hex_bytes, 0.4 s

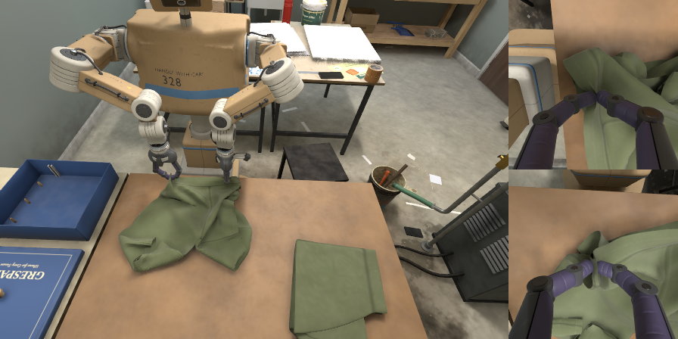R -283 733 590, 1 100 0, 100 -1 -2, 0, tips 0 -7 143, 0 9 143. L -74 769 617, 0 100 0, 5 0 -100, 0, tips 0 11 144, 0 -4 142. Base. Camera 1630, 3 75 66, 100 -4 0

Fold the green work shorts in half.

7C260390E800800800FFF80080080080080080060082A8FD800800800FFF800800800800800800800800800
